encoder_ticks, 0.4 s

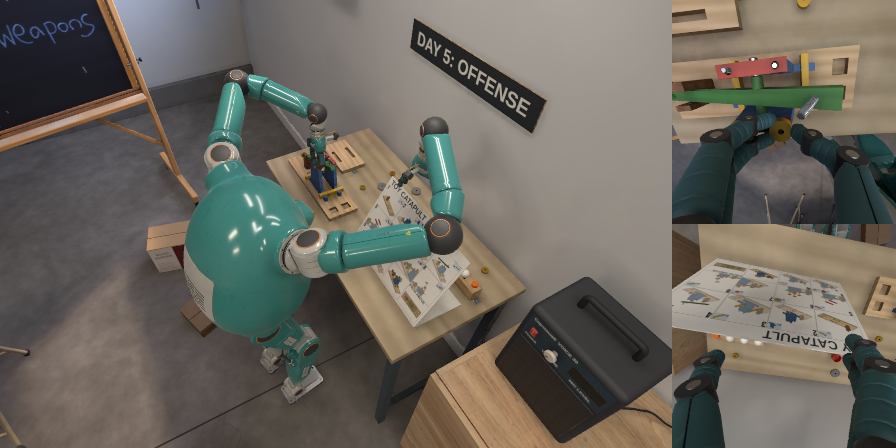R joints 110 73 -66 98 111 -105 -36, 453 -239 339, 0 0 -100, 0 100 0, 126, tips 0 -75 146, 12 74 147, -12 74 147. L joints 112 76 -95 119 -78 77 -47, 416 229 177, 1 3 -100, -34 -94 -3, 14, tips 0 15 144, 12 -16 146, -12 -17 146. Torso joints 463. Base. Camera -309 -760 1204, 42 51 -75, 77 -64 -1
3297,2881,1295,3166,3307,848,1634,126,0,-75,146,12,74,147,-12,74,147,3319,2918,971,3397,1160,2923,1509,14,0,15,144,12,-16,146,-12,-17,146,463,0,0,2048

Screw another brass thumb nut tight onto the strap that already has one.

3298,2881,1295,3166,3308,848,1635,126,0,-75,146,12,74,147,-12,74,147,3329,2918,958,3398,1162,2916,1470,0,0,-16,125,12,11,133,-12,10,133,463,0,0,2048
